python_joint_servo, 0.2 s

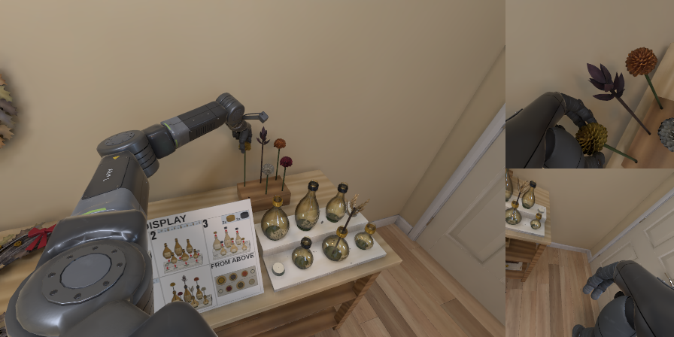R joints 132 89 -94 111 105 -87 1, 347 -397 1266, 0 0 -100, 90 43 0, 43, tips 15 18 124, 24 76 126, 7 76 125, -10 40 66, -21 39 60. L joints 75 67 -69 71 61 -64 36, 551 566 1067, 0 0 -100, -87 -50 0, 34, tips 15 -24 124, 24 -72 125, 6 -73 124, -10 -40 60, -21 -40 55. Torso joints 390. Base. Head 43 37. Camera 54 60 1496, 58 54 -60, 68 -73 0
right.servo_j([2.300, 1.557, -1.647, 1.940, 1.835, -1.522, 0.020])
right.gripper.move(0.043)
right.move_thumb(0.015, 0.018, 0.124)
right.move_index(0.024, 0.076, 0.126)
right.move_middle(0.007, 0.076, 0.125)
right.move_ring(-0.010, 0.040, 0.066)
right.move_little(-0.021, 0.039, 0.060)
left.servo_j([1.305, 1.174, -1.199, 1.235, 1.071, -1.111, 0.627])
left.gripper.move(0.034)
left.move_thumb(0.015, -0.024, 0.124)
left.move_index(0.024, -0.072, 0.125)
left.move_middle(0.006, -0.073, 0.124)
left.move_ring(-0.010, -0.040, 0.060)
left.move_little(-0.021, -0.040, 0.055)
torso.move(0.390)
base.move(0.000, 0.000, 0.000)
head.move(0.751, 0.645)

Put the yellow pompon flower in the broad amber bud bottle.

right.move_thumb(0.015, 0.018, 0.125)
right.move_index(0.024, 0.075, 0.126)
right.move_ring(-0.010, 0.041, 0.066)
right.move_little(-0.021, 0.039, 0.059)
left.gripper.move(0.019)
left.move_thumb(0.016, -0.027, 0.124)
left.move_index(0.024, -0.071, 0.125)
left.move_middle(0.006, -0.072, 0.124)
left.move_ring(-0.010, -0.041, 0.057)
left.move_little(-0.021, -0.040, 0.053)
